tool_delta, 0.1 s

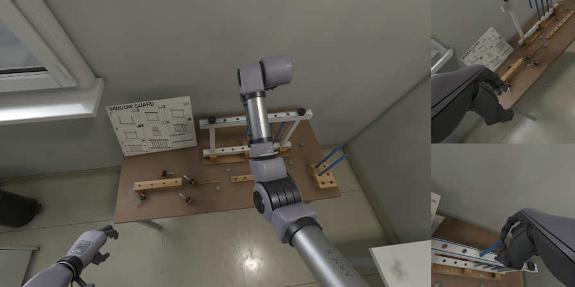R 150 517 503, -2 100 0, 15 0 99, 0, tips 15 36 108, 22 56 110, 5 45 63, -12 43 56, -28 40 51. L -357 727 23, 0 100 0, -15 0 -99, 41, tips 15 -19 124, 23 -74 125, 5 -75 126, -11 -40 66, -27 -38 59. Base. Head -6 60. Camera 990, 0 87 50, 100 0 0

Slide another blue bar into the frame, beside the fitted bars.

R499500555500500500500t504516491i499485490m500500500r500500500l500500501 L500500500500500500499t500500500i500500500m500499500r500500499l500500500 B500500500
